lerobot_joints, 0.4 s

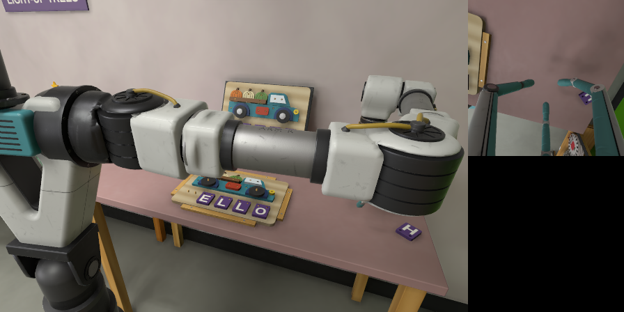R joints 97 104 -92 86 -91 91 -83, 333 -662 83, -1 1 -100, -42 -91 -1, 59, tips 0 -36 199, 31 18 199, -31 18 199. Torso joints 291. Base. Camera -341 -427 546, 87 14 -47, 15 -99 -1
{"j1.pos": 97.5, "j2.pos": 103.8, "j3.pos": -91.9, "j4.pos": 86.3, "j5.pos": -90.6, "j6.pos": 90.9, "j7.pos": -82.8, "grip.pos": 34, "thumb_x.pos": 0.0, "thumb_y.pos": -35.8, "thumb_z.pos": 199.2, "index_x.pos": 31.1, "index_y.pos": 17.8, "index_z.pos": 199.1, "middle_x.pos": -31.1, "middle_y.pos": 17.8, "middle_z.pos": 199.4, "t1.pos": 291.2, "forward.pos": 0.0, "left.pos": 0.0, "turn_left.pos": 0.0}

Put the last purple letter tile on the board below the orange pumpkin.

{"j1.pos": 103.7, "j2.pos": 100.6, "j3.pos": -96.7, "j4.pos": 63.2, "j5.pos": -92.6, "j6.pos": 91.0, "j7.pos": -107.4, "grip.pos": 34, "thumb_x.pos": 0.0, "thumb_y.pos": -35.8, "thumb_z.pos": 199.3, "index_x.pos": 31.1, "index_y.pos": 18.2, "index_z.pos": 199.1, "middle_x.pos": -30.6, "middle_y.pos": 17.7, "middle_z.pos": 199.1, "t1.pos": 291.9, "forward.pos": 0.0, "left.pos": 0.0, "turn_left.pos": 0.0}
